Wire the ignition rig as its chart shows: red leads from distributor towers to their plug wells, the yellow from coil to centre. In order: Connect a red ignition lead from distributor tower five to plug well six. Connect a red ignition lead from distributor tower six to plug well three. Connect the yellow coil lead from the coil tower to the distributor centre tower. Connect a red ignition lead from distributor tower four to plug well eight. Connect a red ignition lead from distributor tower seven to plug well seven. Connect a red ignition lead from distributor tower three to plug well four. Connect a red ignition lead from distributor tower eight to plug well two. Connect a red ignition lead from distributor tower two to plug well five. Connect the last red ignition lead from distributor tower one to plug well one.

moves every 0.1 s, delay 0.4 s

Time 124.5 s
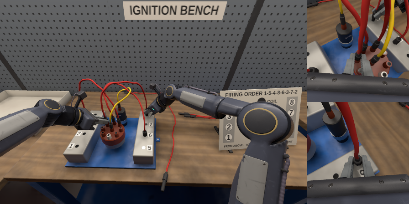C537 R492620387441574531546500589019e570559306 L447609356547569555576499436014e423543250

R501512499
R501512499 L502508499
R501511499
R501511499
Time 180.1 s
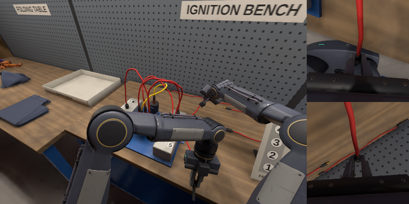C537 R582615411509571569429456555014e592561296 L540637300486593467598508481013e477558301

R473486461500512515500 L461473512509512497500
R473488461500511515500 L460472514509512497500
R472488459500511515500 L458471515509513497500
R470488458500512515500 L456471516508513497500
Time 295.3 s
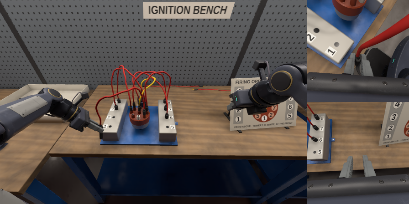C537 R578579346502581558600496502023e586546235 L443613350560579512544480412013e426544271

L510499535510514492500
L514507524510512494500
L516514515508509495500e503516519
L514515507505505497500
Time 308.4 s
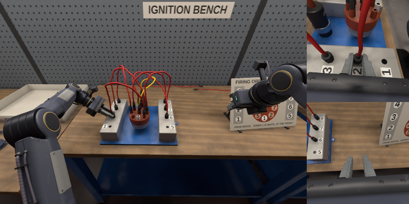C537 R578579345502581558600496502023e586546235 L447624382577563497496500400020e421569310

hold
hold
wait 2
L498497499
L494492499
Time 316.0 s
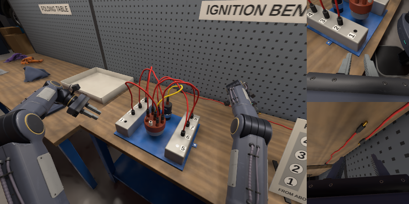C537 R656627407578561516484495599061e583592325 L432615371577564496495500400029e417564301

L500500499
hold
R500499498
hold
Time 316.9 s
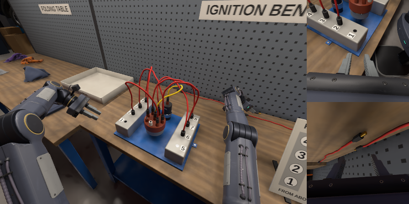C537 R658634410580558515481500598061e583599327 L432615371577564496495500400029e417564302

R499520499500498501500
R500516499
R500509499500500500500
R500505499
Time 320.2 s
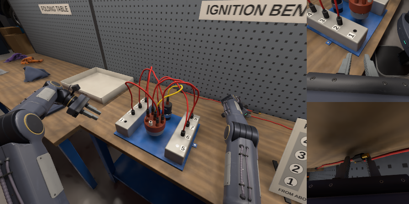C537 R659646410579558519477500597029e584598327 L432615371577564496495500400029e417564302

hold
R499495499
R499486498
R496470497502499500500 L499499496
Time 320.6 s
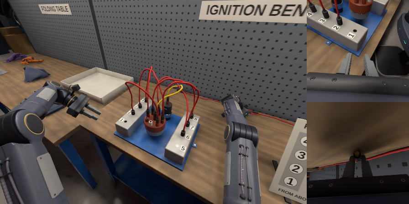C537 R659645410579558519477500597014e584599327 L432615371577564496495500400029e417564302

R492458495504498500500 L498499493
R485450491505497501500 L496499491
R480449487506497501500 L496499490
R476449485505498501500 L496499491
R475451484504499501500 L497498492
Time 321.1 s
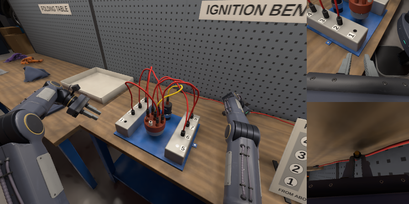C537 R658638410579558520477498597014e582590324 L432615370577564496495500400029e417563300

R474450484504499500500 L497499493
R474451484504499500500 L498499493
R474450485503498501500 L498499494
R475452486502498501500 L498499495
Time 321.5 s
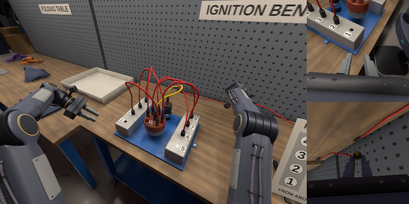C537 R651620406578557527473491596014e579574317 L430615367577564496495500400029e416562299

R475450486502498500500 L498499495
R475450487502498499500 L498499495
R475448487503497500500 L498499495
R475449488502496500500 L499499495
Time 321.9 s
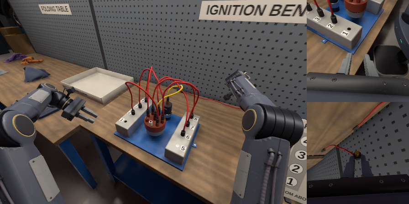C537 R640599399577556531471486595014e575560305 L430615365577564496495500400029e416561297

R476450488502495499500 L499499495
R475450489502494499500 L499499496
R475448489502493499500 L499499495
R474448489502493499500 L499499495
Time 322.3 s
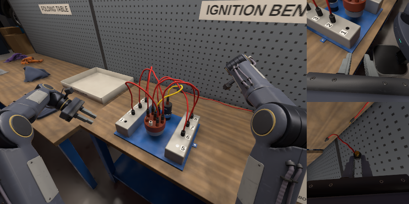C537 R629578394575555536468483593014e572552296 L429615363577564496495500400029e416560296

R474450488502492498500 L499499495
R471451487502491498500 L499499495
R469456486502490498500 L499499495
R466460484502488498500 L499500494
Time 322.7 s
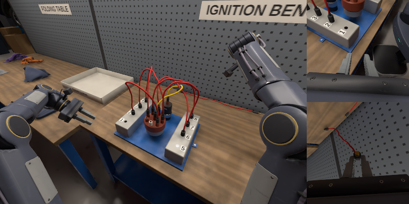C537 R619557390572553544460481590014e570548289 L428615362577563496495500400029e416559295

R463472481502485497500 L498500493
R461487477502483496500 L498499491
R463506473502483496500 L498498490
R465521470501484496500 L498499489
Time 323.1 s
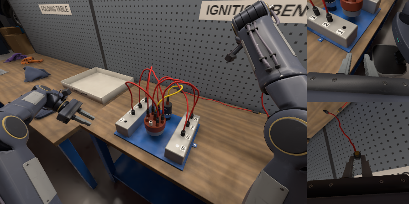C537 R607538385567551554448480583014e568545284 L428615360577563496495500400029e416558293

R469532469500485497500 L497499489
R472536467499487497500 L496499488
R475537466499489498500 L495498488
R475538464498490498500 L494498487
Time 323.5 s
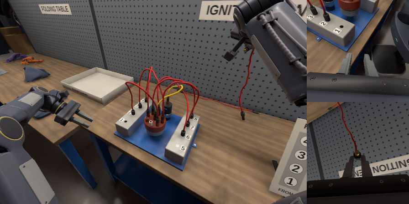C537 R591531376556545570430481569014e573541267 L427615357577563496495500400029e416557291

R476538464498491498500 L494498488
R476539463498491498500 L495498487
R477538465498492499500 L495498487
R476539465498493499500 L495497488
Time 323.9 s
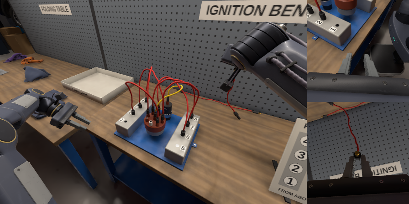C537 R578546363543543579417484554014e585544248 L425614352577564496495500400029e415555288

R476539468498494499500 L495498489
R476538471497494498500 L495498490
R481531477498495499500 L496499492
R488520484499497500500 L498499495
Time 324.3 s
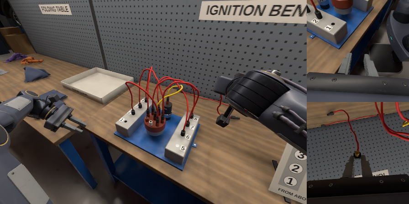C537 R568562348534543584410488543014e595550237 L423614348577564496495500400029e415554285

R494511491499499500500
hold
L500499499
hold
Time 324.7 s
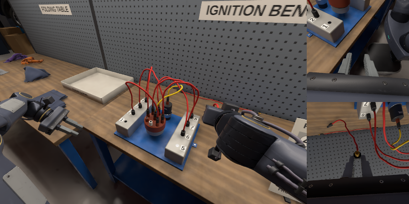C537 R559577336528544585407491535014e599553232 L420613344577564496495500400029e415553283

hold
hold
B499496495
B496486481
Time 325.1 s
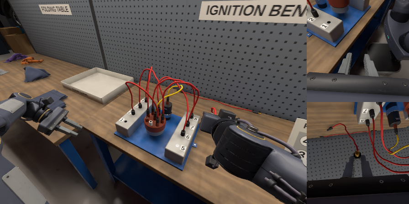C537 R557580334527545585407491535014e600554232 L420613343577564496495500400029e415553282

B492474463
B488464448
B487460444
B489465452
B493475464
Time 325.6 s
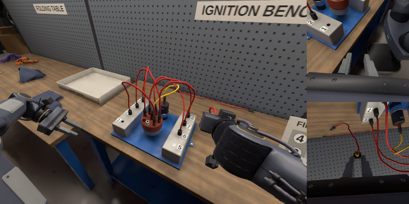C537 R558580334528545585407492535014e601554232 L421613343577563496495500400029e416553282

hold
hold
hold
hold
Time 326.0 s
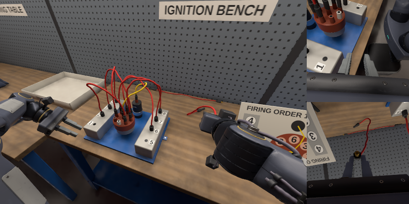C537 R557580334527545585407491534014e597554234 L420613343577564496495500400029e412553281

hold
hold
hold
hold
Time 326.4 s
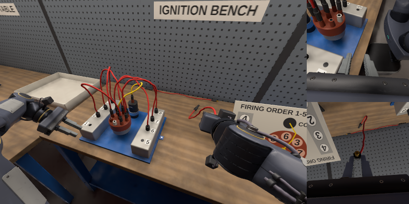C537 R557580334527545585407492535014e600554232 L420613343577563496495500400029e415553282

hold
hold
hold
hold
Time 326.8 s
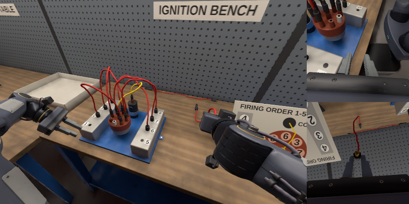C537 R557580334527545585407491535014e600554232 L420613343577564496495500400029e415553282

hold
hold
hold
R496507496500499500500
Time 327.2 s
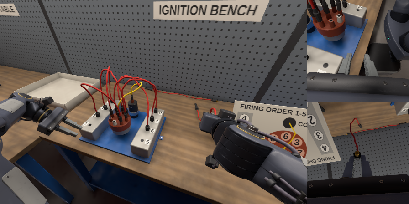C537 R557580334527545585407491535014e600554232 L420613343577564496495500400029e415553282

R490516493499498500500
R481528489499497499500
R475538487498497499500
R471545487498497499500
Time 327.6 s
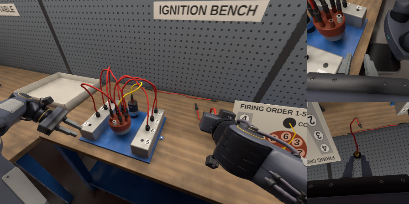C537 R557580334527545585407491535014e600554232 L420613343577564496495500400029e415553282

R471545490497498499500
R471546492497499499500
R471546495496500500500
R471548497496501500500
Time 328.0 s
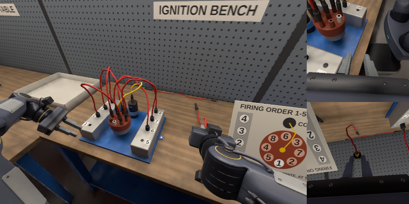C537 R549593330525547585405493531014e598552235 L420613343577564496495500400029e415553282

R472548498496501500500
R473548498495502500500
R475547496495502500500
R479545492495502500500
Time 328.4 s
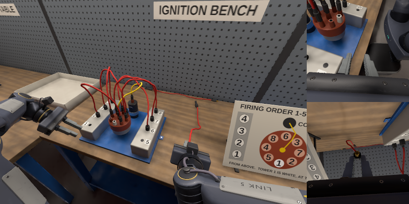C537 R536613327524550583405496531014e586544249 L420613343577564496495500400029e415553282

R484541488496501500500e448507529
R491530488497501500500
R496519490
R499509494
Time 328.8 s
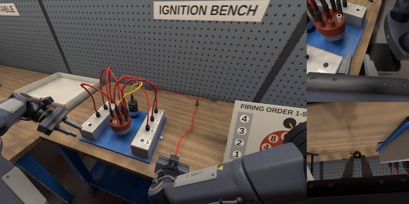C537 R525633326527555579406499534014e561540271 L420613343577564496495500400029e415553282

hold
hold
hold
hold
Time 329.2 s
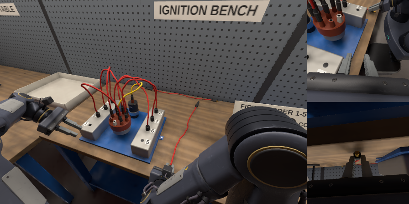C537 R521645322529558576406500535014e544543280 L420613343577564496495500400029e415553282

hold
R502499499
hold
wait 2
R501500500500500500520
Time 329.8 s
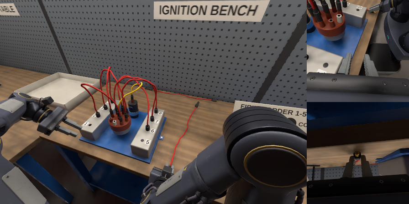C537 R521645322529558576406500535014e543543280 L420613343577563496495500400029e415553282

hold
hold
hold
hold
hold
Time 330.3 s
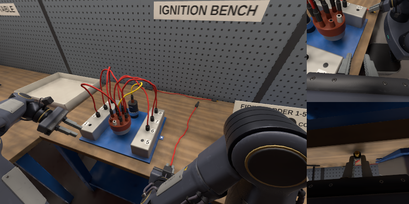C537 R522645322529558576406500535014e543543280 L420613343577563496495500400029e415553282

R501496499
R501489499
R501480500500499501500 L504500498500499501500
R502471502500499502500 L508502495499499503500
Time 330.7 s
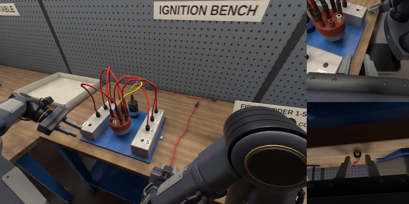C537 R522645322529558576406500535034e543543280 L420613343577563496495500400029e415553282

R505469507499498505500 L517507489498497506500
R509472515498497507500 L526513480496494510500
R515479525498497508516 L531519472494491512515
R519487533498497508500 L531521468493491514500
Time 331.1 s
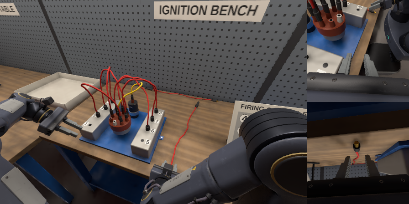C537 R522639322527558576406500534034e549541277 L421614343577564497496500400029e415553282

R522494537498498507500 L530521468492490514500
R524496539498499506500 L531519468492490514500
R524497539498499505500 L532515469492490514500
R523497538498499505500 L534512473491490514500
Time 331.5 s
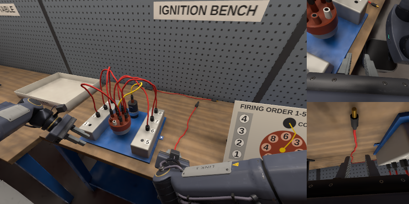C537 R527629332518564575405490530034e571540265 L433621333565576498508492401029e421545267

R521496536499500504500 L537508477491490513500
R521496536499501503500 L540506479491489513500
R520496534498501502500 L541504481491489513500
R519495534498501502500 L543503483491489513500
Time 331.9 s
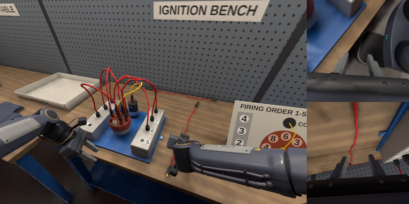C537 R535628347512567573406485530050e575541264 L444628322551586498522484404044e424543256

R518495533498501502500 L545503484491489513500
R518495533498502501500 L547504485491489512500
R518495532499502501500 L549505485490489512500
R517496531499502500500 L548505486490488512500
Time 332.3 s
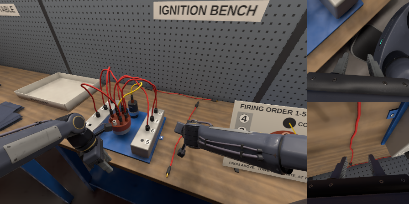C537 R543626362510569571407481531050e576542267 L461631314535593492540478411044e424543249

R517496531498502500500 L550506486491488512500
R516496532498503500500 L550506487491489512500
R517496532499503499500 L548506489490489511500
R517497533499503499500 L546505491490489511500
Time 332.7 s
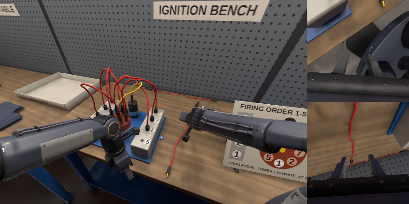C537 R551624376510571569408481534050e575543274 L481633308519597484557476422044e426542259

R519498535499503499500 L544504494490488512500
R519498535499504498500 L539501497490489512500
R520498537499504497500 L532497502490489511500
R521498540499504497500 L526493507490489511500
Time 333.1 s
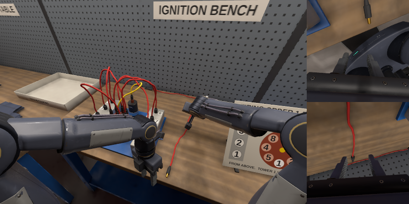C537 R558623390514573567409483538050e574546283 L501635304505596472573477436044e438543278

R524499542499505496500 L519490512490489511500
R524500543500506496500 L513487516489490511500
R524503542500506495500 L505486520489490511500
R524506540500506494500 L500486521489489511500
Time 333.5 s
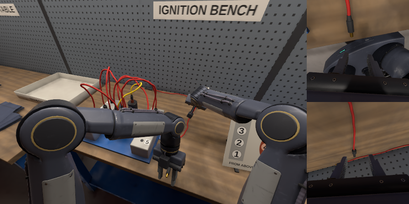C537 R566623406519575564411486543050e573552295 L516635304494591458586483452044e456548293

R521511534500506493500 L497493519489490510500
R516517526501506493500 L496503515490491509500
R510519515501505494500 L496511509492494507500
R505517507501504496500 L497513503495496504500
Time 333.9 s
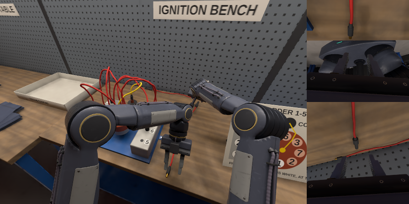C537 R576624424529574561414492550050e571563310 L521630311487581443594492467044e467555301

R501510502 L498510500
R500504499
L499501499500500500500
R499499499
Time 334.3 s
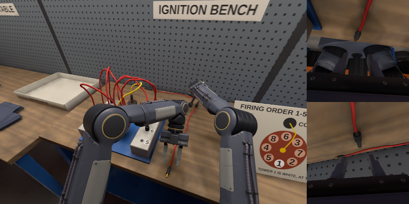C537 R582632433539571558418499557050e566576321 L520632317485571431598500479044e472562308

hold
hold
hold
hold
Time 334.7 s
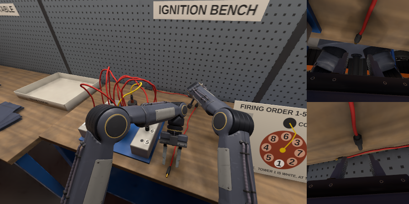C537 R583634434541571558418499558050e565578323 L520634317486571431598500480044e472564310

R498498498
hold
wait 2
R499504498500502500494 L499505498500501500494
R498510498500505499500 L498511498500502500500
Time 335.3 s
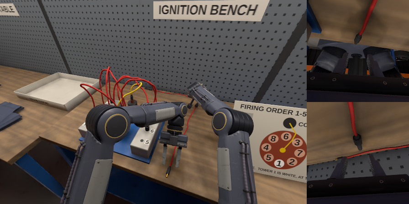C537 R582634434541571558418499558050e565578323 L520634317486571431598500480044e472564310

R496516498500507499500 L498517497500503500500
R497519498500507500500 L498519497500503500500
R498520497 L498520497
R499518497500502500500 L499518498
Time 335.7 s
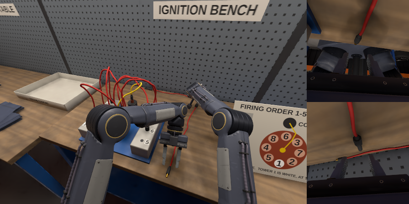C537 R582635434542571557420499559049e565578323 L520635317485571431598500479044e472564310

R499512498 L499513499
R499507499 L499508499
R499503499
hold
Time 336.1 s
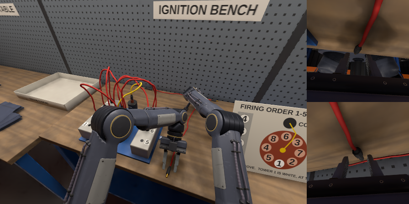C537 R581643433546571554424500565044e561582325 L519643316483570431597500476038e474567312

hold
R499499499500500500460 L500500499501501500463
R500499499500500500460
R500499499500500500460 L499499499500500500500
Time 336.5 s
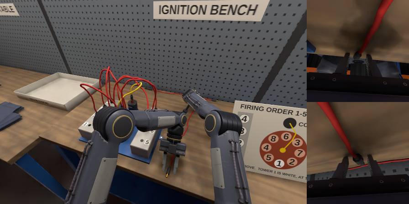C537 R581646433546571553425500566044e561583326 L519646316483570431597500476038e475568313

hold
R499498499500500500462
L500500499
hold
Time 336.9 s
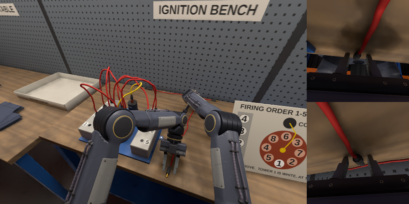C537 R581646433546571553425500566044e561583326 L519646316482571432597500475031e475568313

hold
hold
hold
hold
